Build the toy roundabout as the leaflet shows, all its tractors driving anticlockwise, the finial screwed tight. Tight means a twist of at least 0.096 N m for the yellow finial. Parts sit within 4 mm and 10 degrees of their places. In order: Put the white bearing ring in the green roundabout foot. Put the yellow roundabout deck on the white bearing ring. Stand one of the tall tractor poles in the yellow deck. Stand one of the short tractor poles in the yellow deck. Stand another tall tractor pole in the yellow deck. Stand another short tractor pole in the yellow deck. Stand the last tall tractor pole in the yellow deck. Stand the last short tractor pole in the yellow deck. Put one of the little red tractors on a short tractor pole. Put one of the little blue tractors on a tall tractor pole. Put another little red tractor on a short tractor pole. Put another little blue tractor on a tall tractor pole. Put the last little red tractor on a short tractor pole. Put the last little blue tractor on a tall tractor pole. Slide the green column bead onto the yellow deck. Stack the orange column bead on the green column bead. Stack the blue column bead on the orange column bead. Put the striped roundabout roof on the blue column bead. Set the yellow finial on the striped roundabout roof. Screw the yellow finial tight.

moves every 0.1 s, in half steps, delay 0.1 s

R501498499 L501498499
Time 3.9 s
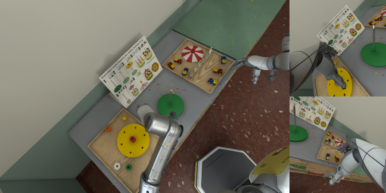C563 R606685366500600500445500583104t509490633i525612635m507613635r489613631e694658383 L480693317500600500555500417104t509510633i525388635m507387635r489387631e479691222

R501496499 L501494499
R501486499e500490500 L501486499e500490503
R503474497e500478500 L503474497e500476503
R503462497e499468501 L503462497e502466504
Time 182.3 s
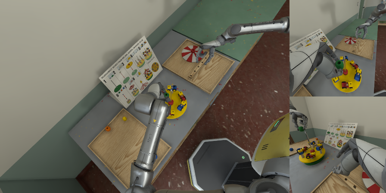C563 R564710412469575442405482527021t514524634i517577635m507547580r489543571e681650406 L504686346544590506512501401015t515472634i516429635m507452568r489453560e476661229

L536484548t500486497
L521508522t500486496
L508512505502500499500t500486496
Lt500486496
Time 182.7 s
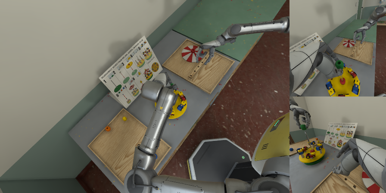C563 R565710412469575442405482527021t514524634i517577635m507547580r489543571e681650406 L511685356543590505510501401015t515472634i516429635m507452568r489453560e476661242

Lt500486497
Lt500486497
Lt500486497
Lt500486497
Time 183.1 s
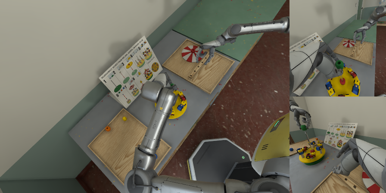C563 R565710412469575442405482527021t514524634i517577635m507547580r489543571e682650406 L511685356543590506510501401015t515472634i516429635m507452568r489453560e476661243

Lt500486496
L499500494t500486496
Lt500486496
Lt500486497
Lt500486497
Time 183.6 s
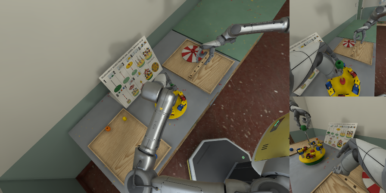C563 R565710412469575442405482527021t514524634i517577635m507547580r489543571e682650406 L511685356543590506510501401015t515472634i516429635m507452568r489453560e476662242

Lt500486497
Lt500486496
Lt500486496
Lt500486496
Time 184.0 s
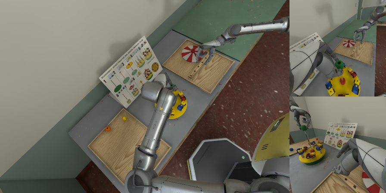C563 R565710412469575442405482527021t514524634i517577635m507547580r489543571e682650406 L511685356543590506510501401015t515472634i516429635m507452568r489453560e476662242

Lt500486497
Lt500486497
L498500497t500486497
L498508497t500486497
L498514497501500497500t500486496
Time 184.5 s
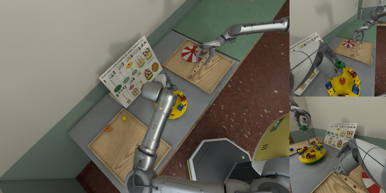C563 R565710412469575442405482527021t514524634i517577635m507547580r489543571e682650406 L511685356543590506510501401015t515472634i516429635m507452568r489453560e477662242

L500520496t500486496
L500522496500500500500t500486496
L501524497t500486497
L501532497t500486497
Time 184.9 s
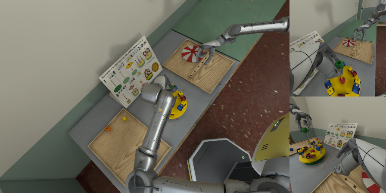C563 R564710412469575442405482527021t514524634i517577635m507547580r489543571e682650406 L510690356544590506510501401015t515472634i516429635m507452568r489453560e478665241

L501552497t499486497
L501570497t499486497
L502582496t499486496
L501584497t499486496
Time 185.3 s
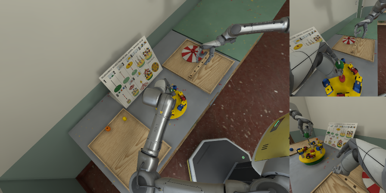C563 R565710412469575442405482527021t514524634i517577635m507547580r489543571e682650406 L510700356544590505510501401015t515472634i516429635m507452568r489453560e480670240

L500586496t499486496
L500580496t499486497
L502568496t499486497
L501550497t499486497
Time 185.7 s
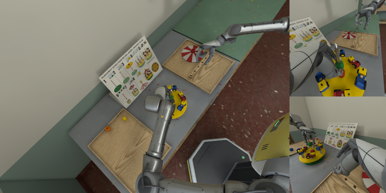C563 R565710412469575442405482527021t514524634i517577635m507547580r489543571e682650406 L511720356544589505510501400015t515472634i516429635m507452568r489453560e486680239

L501532497t499485496
L501516497t499485496
L501506497t499486496
Lt499486496
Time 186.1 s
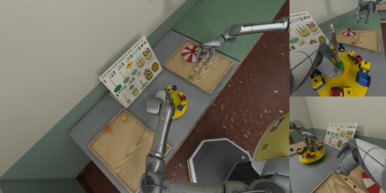C563 R565710412469575442405482527021t514524634i517577635m507547580r489543571e681650406 L510727356544590505510501401015t515472634i516429635m507452568r489453560e487683239

Lt499486496
Lt499486497
Lt499492498i501508498
Lt500499500i500501500
L501498497500498500500t500501500i500499500
hold
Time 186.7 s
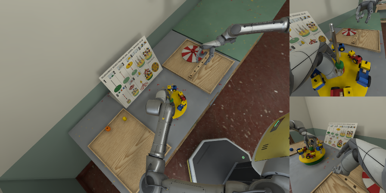C563 R565710412469575442405482527021t514524634i517577635m507547580r489543571e681650406 L510727356544590506511501401017t515473634i516428635m507452568r489453560e487683239

Lt500501500i500499500
L501498497i500499500
L498490497t499504500i500495500
L490476495t499508500i500491500m500501505r500502505
L478458495t498510500i500489500m500501506r500503507
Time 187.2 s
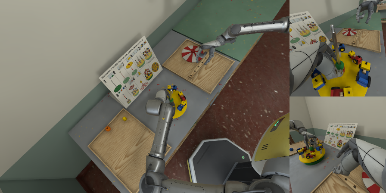C563 R565710412469575442405482527021t514524634i517577635m507547580r489543571e681650406 L510726356544590506511501401022t514476634i516425635m507452568r489453560e487683239

L468438494t499507500i500492500m499499508r500503507
L456430489500494500500m499500507r500501506
L445438482500482500500m500500506
L438458475500472500500r500500503
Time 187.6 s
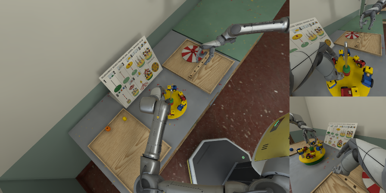C563 R565710412469575442405482527021t514524634i517577635m507547580r489543571e681650406 L502713354543590508515501401034t513484634i516415635m506452578r489456569e483676237

L436480471500466500500
L438496472500464500500
L439506474500464500500
L441510473500464500500
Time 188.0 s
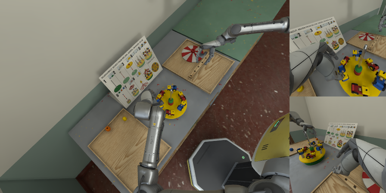C563 R565710412469575442405482527021t514524634i517577635m507547580r489543571e682650406 L488710349541590518539501408035t513485634i516415635m507453580r489456571e482675229

L443512472500462500500
L443514472501462502500
L444514473501462502500
L444516473500462500500e514522484
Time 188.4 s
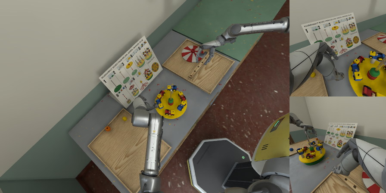C563 R565710412469575442405482527021t514524634i517577635m507547580r489543571e682650406 L474713343533589530565501424035t513484634i516415635m507453580r489456571e486681221

L442516474500462500500
L442514474499462503500
L444514473499462503500
L444514473501462502500
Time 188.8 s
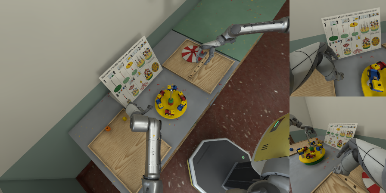C563 R564710412469575442405482527021t514524634i517577635m507547580r489543571e682650406 L461716338523590538584501446035t513484634i516415635m507453580r489456571e489685218

L445516475500462500500
L443514476498462501500
L445516475498462501500
L445516475499462503500
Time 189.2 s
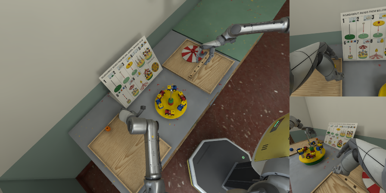C563 R564710412469575442405482527021t514524634i517577635m507547580r489543571e682650406 L448719333512590543596501471035t513484634i516415635m507453580r489456571e492690220

L445516475499462503500
L443514476500462500500e507510524
L443514476500462500500e505506527
L444514478498462501500e505508532
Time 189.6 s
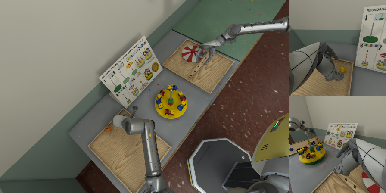C563 R564710412469575442405482527021t514524634i517577635m507547580r489543571e681650406 L435722328500590544600501499035t513484634i516415635m507453580r489456571e494693224

L446514477499462503500e506508536
L444516478499462503500e505506539
L444516478498462501500
L444520478500462500500
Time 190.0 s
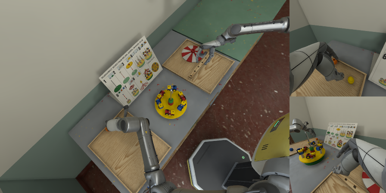C563 R565710412469575442405482527021t514524634i517577635m507547580r489543571e681650406 L422726323488590542597501526035t513484634i516415635m507453580r489456571e495694231

L444522478498462501500
L446530477498462501500
L447536478498464501500
L456542482498470501500
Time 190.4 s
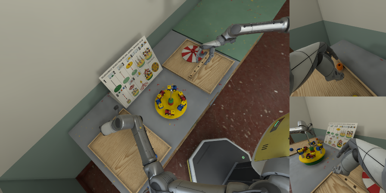C563 R564710412469575442405482527021t514524634i517577635m507547580r489543571e682650406 L409732318477590537586501551035t513484634i516415635m507453580r489456571e496693241

L475540490501480502500
L489532493
L498514497
L501502497
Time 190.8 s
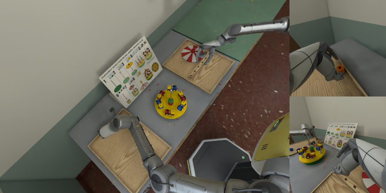C563 R564710412469575442405482527021t514524634i517577635m507547580r489543571e682650406 L405739317473590535581501559035t513484634i516415635m507453580r489456571e497693245

hold
hold
hold
L502512499500498500500t500497500i500503500
L502528499t501496500i500505500e501498513
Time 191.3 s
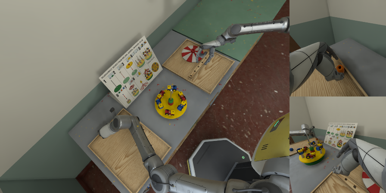C563 R565710412469575442405482527021t514524634i517577635m507547580r489543571e682650406 L405739317473590535581501559035t513484634i516415635m507453580r489456571e497694245

L501534497t501496500i500505500
L501530497t500496500i500505500
L502518496i500505500
Lt500497500i500505500
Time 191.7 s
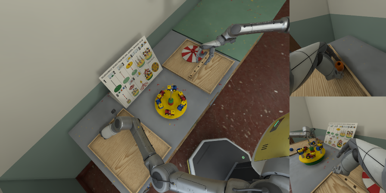C563 R564710412469575442405482527021t514524634i517577635m507547580r489543571e682650406 L406746317473590535580501559026t514479634i516422635m507453580r489456571e498694247

L501498497t501496500i500505500
Lt501496500i500505500
Lt501496500i500505500
Lt501496500i500506500
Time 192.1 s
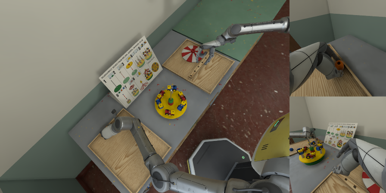C563 R565710412469575442405482527021t514524634i517577635m507547580r489543571e682650406 L406746317473590535580501559019t514475634i516428636m507453580r489456571e498694247

Lt500496500i500506500
Lt500498499i500503499
Lt500493499i501507498m500500499r500500499
L501498497t501487497i502512496m500500496r500500497
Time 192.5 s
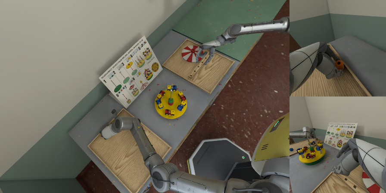C563 R565710412469575442405482527021t514524634i517577635m507547580r489543571e682650406 L406746317473590535580501559017t514475634i516430635m507453580r489456571e498694247

L503484498t501485497i502513496
L509468499500502500500t501484497i502515496m500500497r500500497
L533452508500510500500t501485496i502514496m500500497r500500497
L561442519500518500500t501485496m500500497r500500497
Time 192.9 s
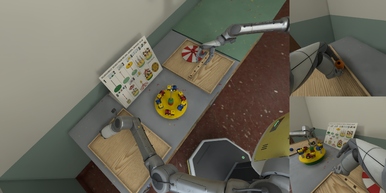C563 R564710412469575442405482527021t514524634i517577635m507547580r489543571e682650406 L409740318474590536582501557016t515473634i516431635m507452576r489456567e498695244

L577442523500522500500t501485497m500500497r500500497e505512466
L584446526499524498500t501485497m500500497r500499497e503510470
L588450528499526498500t501485497m500500497r500499497e504508476
L588450528499526498500t501485497m500500497r500499497e506508482
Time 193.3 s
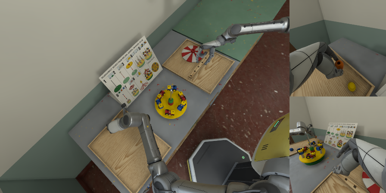C563 R565710412469575442405482527021t514524634i517577635m507547580r489543571e682650406 L426729324480590539591502542016t515473634i516430635m507452572r489456563e499698236

L588448528500526500500t501485497m500500497e504506488
L589448530502528499500t501485496m500499497r500499498e503504493
L589448530501528497500t501485496e502500499
L589448527499526498500t501485496r500498499e501498506
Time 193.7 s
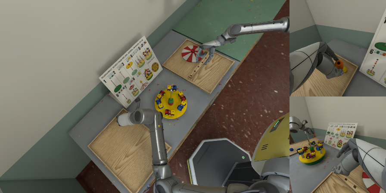C563 R565710412469575442405482527021t514524634i517577635m507547580r489543571e681650406 L445718331488590542597502524016t515473634i516430635m508451568r489454561e500699234

L588448529499526498500t501485497e500498512
L589450530501528497500t501485497e498498515
L589448530501528497500t501485497e496496521
L589448530499526498500t501485496e498494527
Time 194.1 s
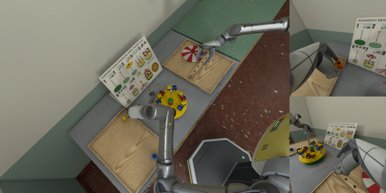C563 R565710412469575442405482527021t514524634i517577635m507547580r489543571e681650406 L462708337495590544600502507016t515473634i516430635m508451568r489453560e500699235

L589448530499526498500t501485496e496492533
L589446530500526500500t501485496e497492537
L590448529500528500500t500485497e497490542
L589446530499528498500t500485497e498488546
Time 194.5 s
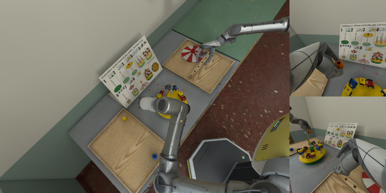C563 R565710412469575442405482527021t514524634i517577635m507547580r489543571e681650406 L484696345504590543599503486016t515473634i516430635m508451568r489453560e500697243

L589448530501526497500t500485497e499486552
L589448530501526497500t500485496
L588450529499526498500t500485496
L579458527500524500500t500485496
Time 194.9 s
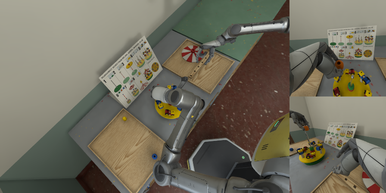C563 R565710412469575442405482527021t514524634i517577635m507547580r489543571e681650406 L503685352513590542595502468016t515473634i516430635m508451568r489453560e500695255

L555484518500518500500t500485496
L529508508501510497500t500485496
L509512499t500485496
L502504496t500485497
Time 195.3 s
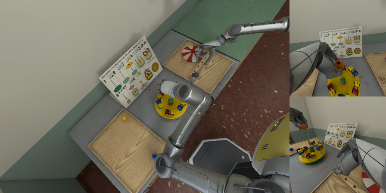C563 R565710412469575442405482527021t514524634i517577635m507547580r489543571e681650406 L511685355517590541592501460016t515473634i516430635m508451568r489453560e502695258

Lt500485497
Lt500485497
Lt500485496
Lt500485496
